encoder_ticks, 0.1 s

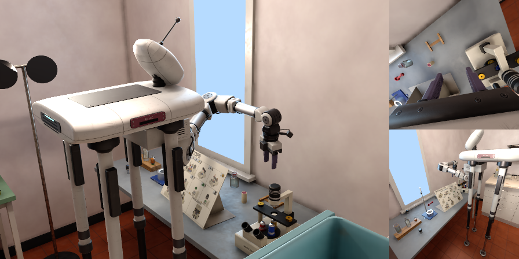R joints -30 110 80 119 74 93 -73, 600 -202 305, 11 9 -99, -30 -95 -11, 55. Torso joints 673. Base. Camera -634 -1249 1026, 58 75 -33, 78 -62 -3
1705,3300,2958,3407,2888,3112,1219,55,673,0,0,2048

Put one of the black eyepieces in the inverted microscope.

1698,3295,2969,3411,2899,3105,1215,55,673,0,0,2048
